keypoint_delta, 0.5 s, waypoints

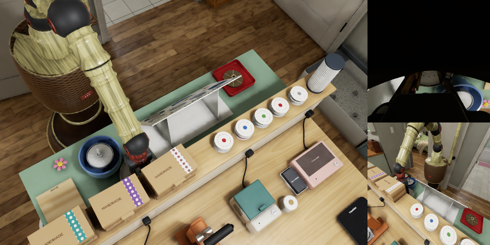R -74 1238 396, 1 100 -1, -83 0 -56, 39. Base. Camera 2114, 7 89 44, 100 -8 0

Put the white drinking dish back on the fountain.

R464401515468501479532501522 B500501500
